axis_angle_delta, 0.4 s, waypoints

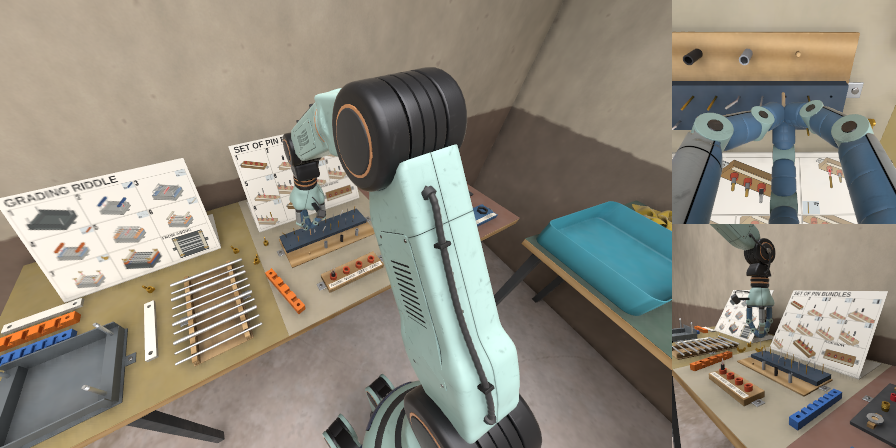R 495 -99 118, 1 1 -100, 64 76 1, 0, tips 0 -8 146, 6 4 146, -6 4 147. Base. Camera 38 160 638, 56 -44 -71, -62 -79 0

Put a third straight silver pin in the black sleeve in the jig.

position: -9.4 1.3 -0.2; rotation: 0.12 0.99 0.08 0.4; thumb: 0.0 0.5 -0.3; index: -0.6 -0.3 -0.3; middle: 0.6 -0.3 -0.4
